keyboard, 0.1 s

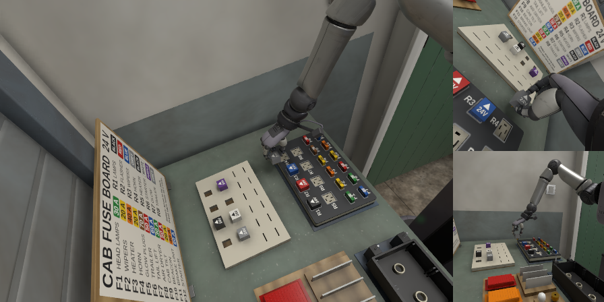R 27 637 479, -1 100 0, -95 -1 -33, 14, tips 13 21 104, 12 57 105, 6 37 55, -9 35 48. Base. Camera 737, -15 77 63, 98 19 0

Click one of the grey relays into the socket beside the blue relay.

> d6 f7 w8 x14
